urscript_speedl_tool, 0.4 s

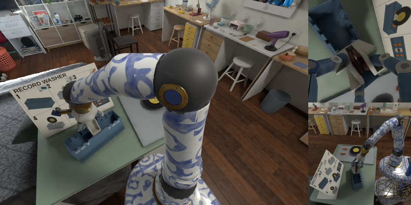R -300 502 344, -31 92 26, 25 -19 95, 44, tips 0 -31 146, 23 14 145, -28 16 146. Base. Camera 704, 0 75 66, 100 0 0

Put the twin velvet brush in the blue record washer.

speedl(in_tool([-0.004, -0.004, 0.017, 0.05, -0.06, 0.01]), a=5)
rq_move(202)
set_thumb([0.000, 0.000, 0.000])
set_index([0.000, 0.000, 0.000])
set_middle([0.000, 0.000, 0.000])
set_base([0.000, 0.000, 0.000])
